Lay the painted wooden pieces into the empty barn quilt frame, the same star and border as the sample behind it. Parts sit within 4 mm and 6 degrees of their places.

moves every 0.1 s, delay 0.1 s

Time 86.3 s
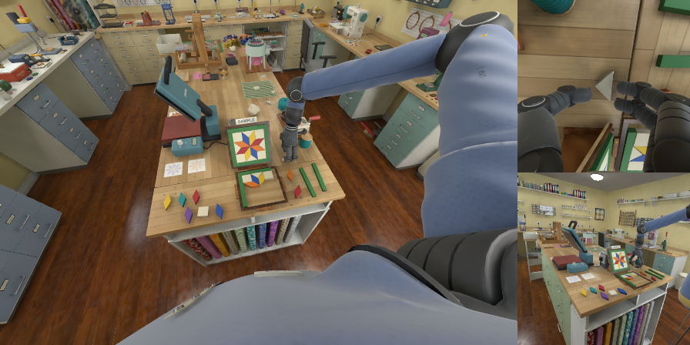C553 R539674413500600500519500402035t500471659i515528660m485528660e624537369 E488552

R500506498t500500499m500498499
Rt500501499i500497499m500497499
Rt500499500i500501500m500499500
Rt500501500i500499500m500499500
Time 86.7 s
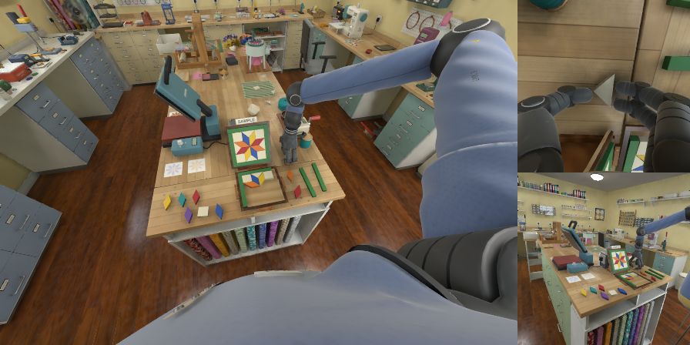C553 R539678412500600500519500402033t500471658i515527660m485527660e623539370 E488552

Rt500502500i500498500m500498500
Rt500501501i500500501m500500501
R499496499
R499492499
R499486499m500501500
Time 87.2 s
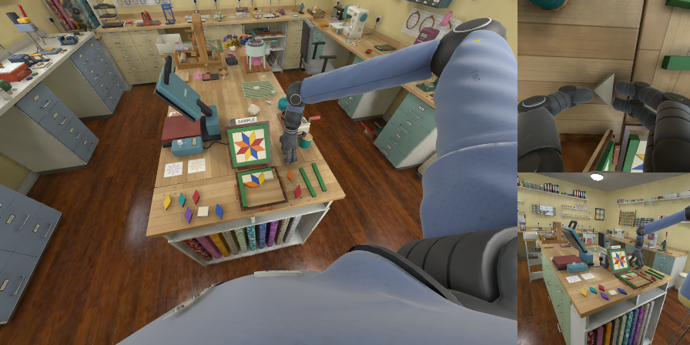C553 R539677412500600500519500402031t500472659i515526660m485526660e623539370 E488552

R499483499
R499485499
R499490499
R499494499
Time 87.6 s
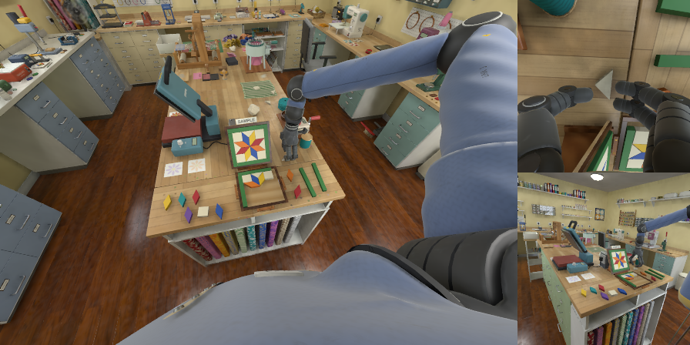C553 R539671412500600500519500402032t500472659i515526660m485527660e625536369 E488552

hold
hold
hold
R499503499500499499500
R499508499
